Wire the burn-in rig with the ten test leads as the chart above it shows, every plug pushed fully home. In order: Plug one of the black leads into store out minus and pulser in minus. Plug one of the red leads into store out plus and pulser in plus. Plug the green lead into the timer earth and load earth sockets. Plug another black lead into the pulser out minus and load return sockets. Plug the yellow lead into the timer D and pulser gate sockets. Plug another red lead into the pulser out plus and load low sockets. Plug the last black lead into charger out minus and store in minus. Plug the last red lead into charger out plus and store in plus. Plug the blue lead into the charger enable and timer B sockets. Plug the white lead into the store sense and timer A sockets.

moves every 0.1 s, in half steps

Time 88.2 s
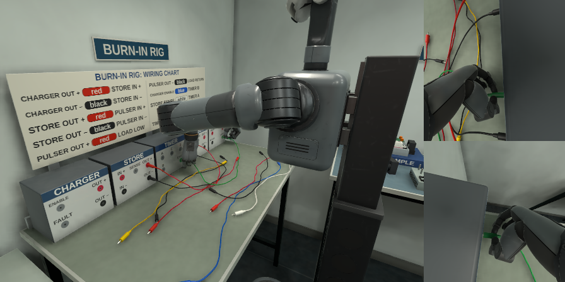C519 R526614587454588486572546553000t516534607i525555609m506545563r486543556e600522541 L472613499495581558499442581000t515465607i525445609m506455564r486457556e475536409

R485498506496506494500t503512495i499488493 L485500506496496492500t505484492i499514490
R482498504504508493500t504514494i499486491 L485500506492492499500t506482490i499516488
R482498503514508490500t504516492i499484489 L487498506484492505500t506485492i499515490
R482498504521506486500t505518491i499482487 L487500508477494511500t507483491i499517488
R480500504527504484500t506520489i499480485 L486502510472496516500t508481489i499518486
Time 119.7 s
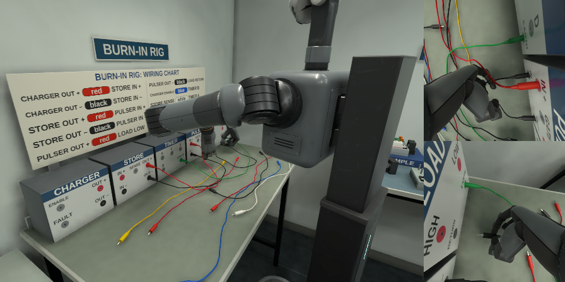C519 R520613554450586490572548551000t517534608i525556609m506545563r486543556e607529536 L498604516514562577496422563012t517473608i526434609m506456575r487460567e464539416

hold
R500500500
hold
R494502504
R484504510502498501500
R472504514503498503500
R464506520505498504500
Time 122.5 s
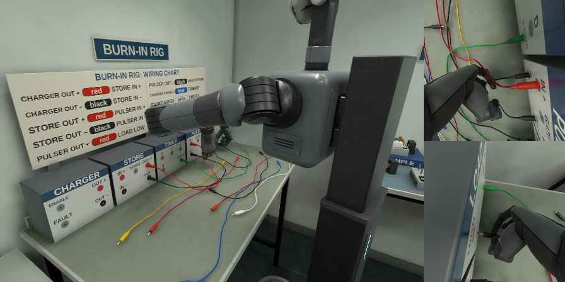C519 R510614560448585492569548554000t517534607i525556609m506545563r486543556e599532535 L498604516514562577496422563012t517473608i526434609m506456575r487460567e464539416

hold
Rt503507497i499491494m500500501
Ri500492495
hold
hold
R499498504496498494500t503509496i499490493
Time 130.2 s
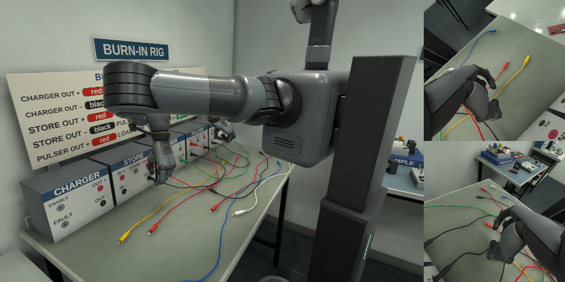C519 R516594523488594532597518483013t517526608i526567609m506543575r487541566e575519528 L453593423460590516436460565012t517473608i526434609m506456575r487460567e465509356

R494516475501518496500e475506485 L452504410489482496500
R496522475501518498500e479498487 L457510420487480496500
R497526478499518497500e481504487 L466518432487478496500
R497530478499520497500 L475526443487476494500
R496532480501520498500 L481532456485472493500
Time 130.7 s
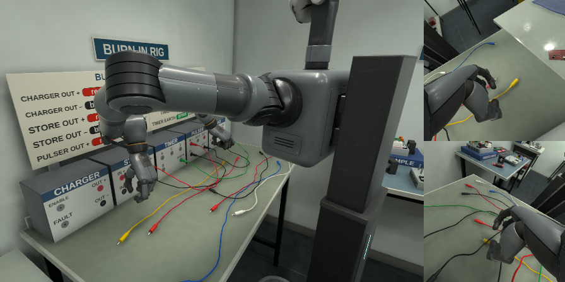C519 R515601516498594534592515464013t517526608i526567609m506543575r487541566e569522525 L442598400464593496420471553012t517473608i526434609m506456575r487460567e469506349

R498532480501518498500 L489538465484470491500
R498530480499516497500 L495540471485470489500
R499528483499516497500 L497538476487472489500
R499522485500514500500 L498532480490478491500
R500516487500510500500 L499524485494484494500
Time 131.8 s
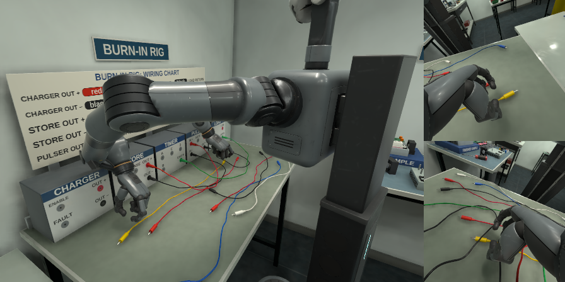C519 R515610510506594534585513448013t517526608i526567609m506543575r487541566e565530521 L440609391479594473405487530012t517473608i526434609m506456575r487460567e465516355

hold
L498510493500498500500
L497522484
L495534477500496500500
L493542477
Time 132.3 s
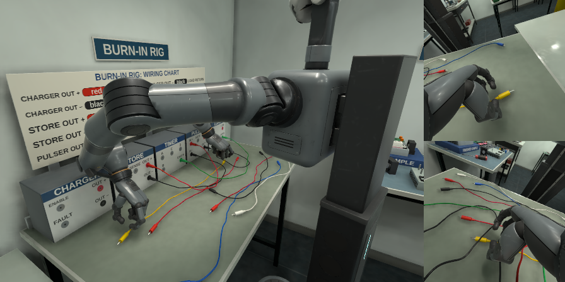C519 R515610510506594534585513448013t517526608i526567609m506543575r487541566e565530521 L440614388480594473405487528012t517473608i526434609m506456575r487460567e465518354

L497542484500498500500
L498534493
L501522498
L500514500
L500506500
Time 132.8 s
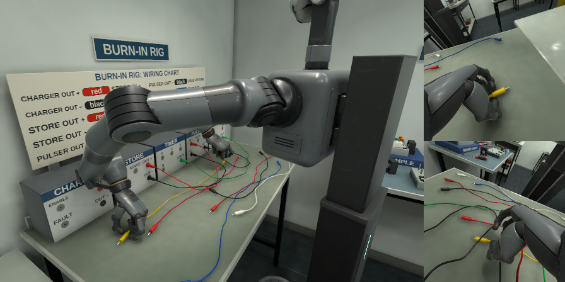C519 R515610510506594534585513449013t517526608i526567609m506543575r487541566e565530521 L439622386480594472405488527012t517473608i526434608m506456575r487460567e464522356

L500506500
Li500499501
hold
Lt501499500i500501502
L497504501t501496500i500503501
L497502501t500495500
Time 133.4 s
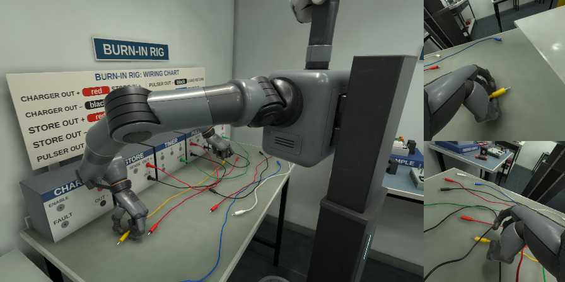C519 R515610510506594534585513449013t517526608i526567609m506543575r487541566e565530521 L439622386480594472404488527010t517472608i526435608m506456575r487460567e464522356

Li500504501
Li500504501
Li500504501
Lt500499500i499505500
Lt500498500i499505500
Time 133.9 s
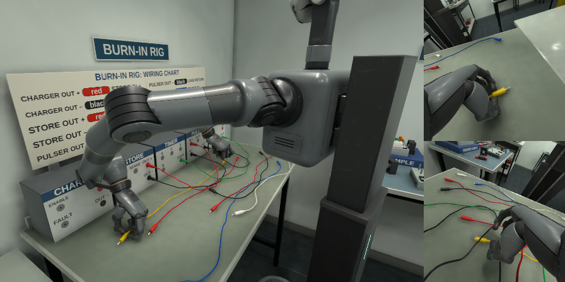C519 R515610510506594534585513449013t517526608i526567609m506543575r487541566e565530521 L439622386480594472405488527003t517468608i525441609m506456575r487460567e464522356

Lt500497500i499505500
Lt501498499i500502499
Lt502491495i500507495m500500497r500500498
Lt502485492i499512492r500500497
Lm500500497
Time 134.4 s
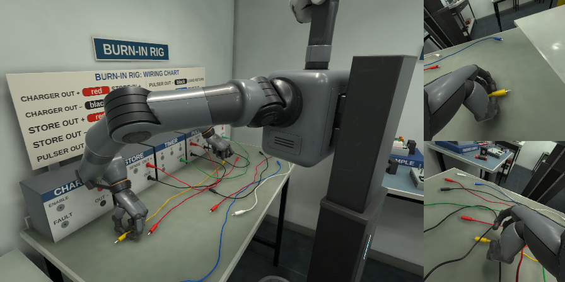C519 R515610510506594534585513448013t517526608i526567609m506543575r487541566e565530521 L439622386480594473405488527000t516465606i525444607m506456572r487460565e464522356

Lt502493497i499508496m500500497r500500497
Lm500500497r500500497
L501500498t503496499i499506497m500500497r500500497
Lt503496499i500505498m500500497r500500497
R501496498 L500498500m500500497
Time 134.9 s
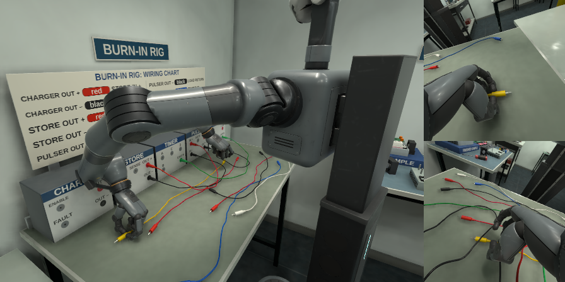C519 R515610510506594534585513448013t517526608i526567609m506543575r487541566e565530521 L439622386480594473405487527000t516465606i525444608m506456568r487460560e464522356

R503486492 L500494500t503495498i500505497m500500497r500499497
R505472485500502500500 L501488496m500500497
R506454475500504500500 L501480490500496500500t502493498i499508497
R501444466500506500500 L501478479500494500500m500499498r500499499
R487450462498508499500 L499480466500492500500
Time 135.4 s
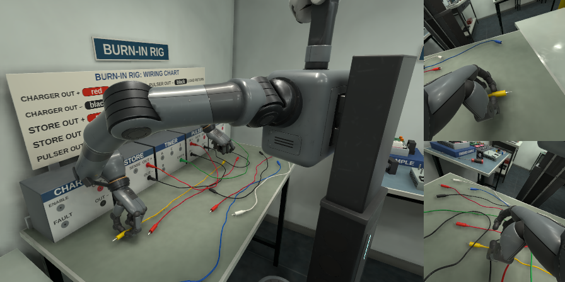C519 R516600505507594534583513446013t517526608i526567609m506543575r487541566e566526522 L439618384480594472404487525000t516466607i525444609m506456564r487459557e465519354

R472468463500510500500 L498484455500490500500
R461504466501510498500 L497488444500486500500
R457534471500510500500 L499492441500486500500
R468552477500508500500 L498494449500488500500
R480556483500506500500 L501496460500490500500
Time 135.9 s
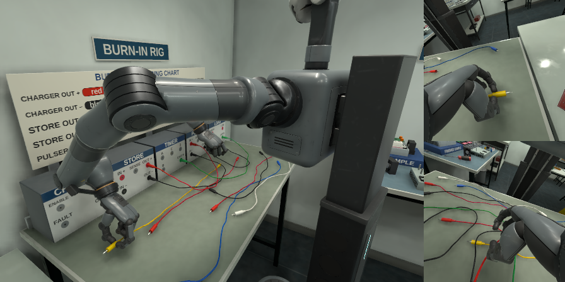C519 R506603496511594533578512439013t517526608i526567609m506543575r487541566e557530514 L439615369484594470402487513000t516466608i525445609m506455563r487458557e470513347

R489544490499504502500 L499496472500492500500
R496526494 L499498483
R499512497 L501498492500498500500
hold
hold
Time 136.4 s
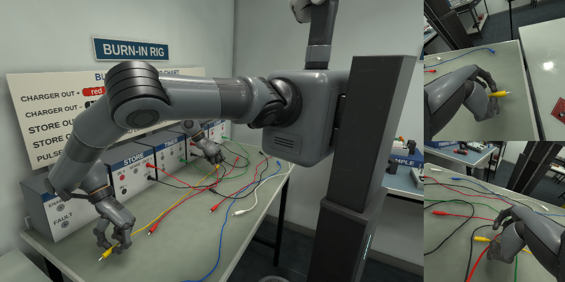C519 R505610494511594532577513437013t517526608i526567609m506543575r487541566e555534511 L439615365485594470401487509000t516466608i525445609m506455563r487458557e471511346

hold
hold
hold
R502500501
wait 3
Lt503492496i499507495r500499499
L501500498
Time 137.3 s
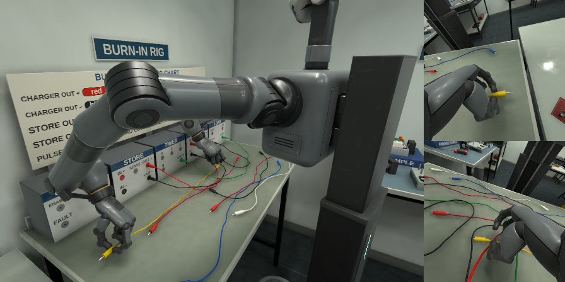C519 R505610494511594532577513437013t517526608i526567609m506543575r487541566e556534511 L439615365485594470401487509000t516466608i525445609m506455563r486458557e471511346

hold
hold
L499500502
hold
hold
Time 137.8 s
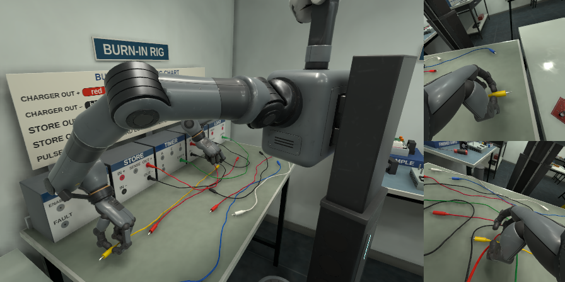C519 R505610494511594532577513437013t517526608i526567609m506543575r487541566e556534511 L438615365485594470401487509000t516466607i525445609m506455563r486457556e471511346

hold
R504510506
R506522513500498500500
R509534518500496500500
R509542518500496500500
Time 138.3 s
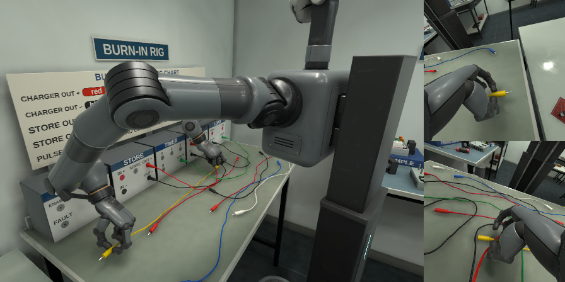C519 R506614497510594533578513439013t517526608i526567609m506543575r487541566e556535511 L438615365485594470401487509000t516466607i525445609m506455563r486457556e471511346

R504542512
R502534507
R501524503
R502516501
hold
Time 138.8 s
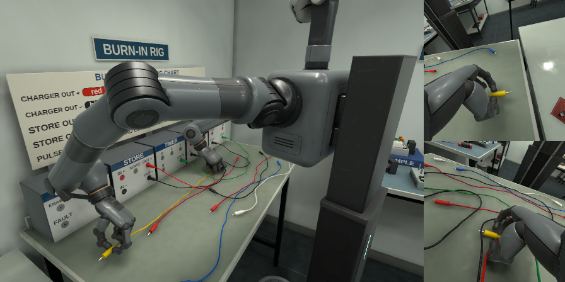C519 R507622499510594533578513439014t518525608i526567609m506543575r487541566e556539509 L438615365485594470401487509000t516466607i525445609m506455563r486457556e471511346

R503506499
hold
Rt499502500 Lt504493497
Rt500501500i500497500
R503504499i500495500
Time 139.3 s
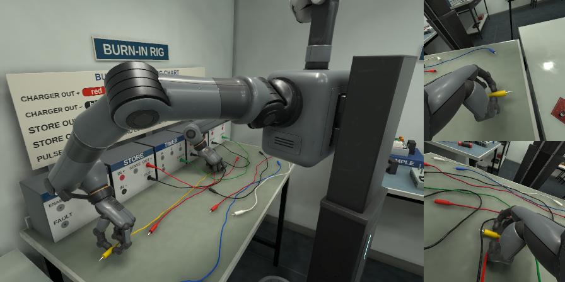C519 R507622499509594533578513439014t518525608i526566609m506543575r487541566e556539509 L439615365485594470401487509000t517466607i525445609m506455563r486457556e471511346

R503502499i500495500
Rt499501500i499495500
Ri499495500
Ri499495500
Ri499495500
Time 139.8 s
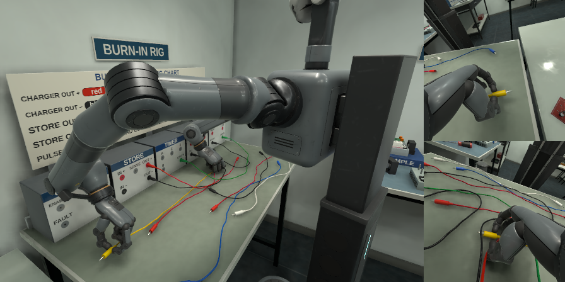C519 R507622499509594533578513439010t518525608i525558609m506543575r487541566e556539509 L438615365485594470401487509000t517466607i525445609m506455563r486457556e471511346

Ri500495500
Rt500503499i500498499
Rt500510497i499494496m500500498r500500498
Rt501516494i499489492m500500497r500500497
Rt502519492i499486491m500500497r500500497
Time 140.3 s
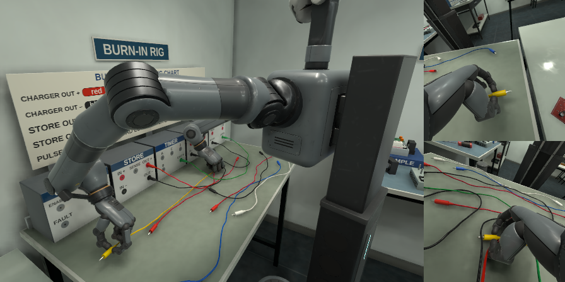C519 R507622499510594533578513439002t517529607i524553608m506544573r487541565e556539509 L438615365485594470401487509000t517466607i525445609m506455563r486457556e471511346

Rt502518493i499486491m500500497r500500497
Ri499485490m500500497r500500497
Rt503518492m500500497r500500497 L502498501
R503498499t503519492i499484489m500500497r500500497 L502494501
R503494497m500500497 L500488500
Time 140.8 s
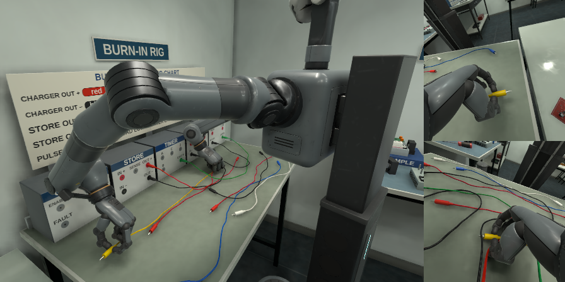C519 R507622499510594533578513439000t517531607i524552609m506544568r487541560e556539510 L439614365485594470401487509000t517466607i525445609m506455563r486457556e471511346

R501488498i499483488m500500497r500501497 L503480499
R500482500 L507474498499502502500
R502476501500498500500t503519491i498482487m500501498 L515470494501504503500
R502470501m500501498r500501499 L527468490501508503500
R500468500500496500500 L540468482501512503500
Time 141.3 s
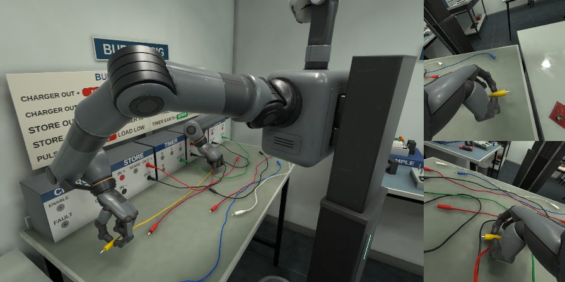C519 R507617498509594533579513440000t515532608i524552610m506544564r487542557e557536512 L442607364483594471402486513000t517466607i525445608m506455563r486457556e475504343

R499466502501492503500 L552468477501514503500
R501466504503490505500 L564472473503518505500e552446475
R500468506501488504500 L576478468503522505500
R501468509501484504500 L583480466504522506500
R501470509502482507500 L583480466504524506500t502492497i499508495
